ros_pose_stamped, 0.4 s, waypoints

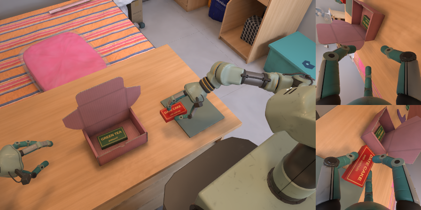R 474 -133 115, 25 74 -63, 92 2 39, 45, tips 0 -36 147, 17 9 142, -31 20 147. L 557 337 171, 21 -78 -59, -68 32 -66, 68, tips 0 42 147, 36 -20 147, -37 -21 147. Base. Camera 28 287 943, 48 -37 -80, -59 -80 2
right_pose: {position: {x: 0.4736, y: -0.1326, z: 0.1149}, orientation: {x: -0.573, y: -0.697, z: -0.404, w: 0.151}}
right_gripper: {position: 0.0452}
right_thumb: {thumb_x: 0.0000, thumb_y: -0.0359, thumb_z: 0.1466}
right_index: {index_x: 0.0168, index_y: 0.0094, index_z: 0.1425}
right_middle: {middle_x: -0.0310, middle_y: 0.0196, middle_z: 0.1466}
left_pose: {position: {x: 0.5574, y: 0.3369, z: 0.1709}, orientation: {x: 0.379, y: -0.807, z: 0.445, w: 0.079}}
left_gripper: {position: 0.0680}
left_thumb: {thumb_x: 0.0000, thumb_y: 0.0420, thumb_z: 0.1468}
left_index: {index_x: 0.0364, index_y: -0.0204, index_z: 0.1469}
left_middle: {middle_x: -0.0365, middle_y: -0.0213, middle_z: 0.1469}
base: {forward: 0.0000, left: 0.0000, turn_left: 0.000}

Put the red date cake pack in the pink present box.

right_pose: {position: {x: 0.5168, y: -0.0267, z: 0.1280}, orientation: {x: -0.568, y: -0.705, z: -0.397, w: 0.153}}
right_gripper: {position: 0.0320}
right_thumb: {thumb_x: 0.0000, thumb_y: -0.0259, thumb_z: 0.1436}
right_index: {index_x: 0.0198, index_y: 0.0110, index_z: 0.1431}
right_middle: {middle_x: -0.0233, middle_y: 0.0065, middle_z: 0.1427}
left_pose: {position: {x: 0.5571, y: 0.3374, z: 0.1708}, orientation: {x: 0.379, y: -0.807, z: 0.445, w: 0.079}}
left_gripper: {position: 0.0688}
left_thumb: {thumb_x: 0.0000, thumb_y: 0.0424, thumb_z: 0.1468}
left_index: {index_x: 0.0367, index_y: -0.0205, index_z: 0.1469}
left_middle: {middle_x: -0.0367, middle_y: -0.0215, middle_z: 0.1469}
base: {forward: 0.0000, left: 0.0001, turn_left: 0.000}
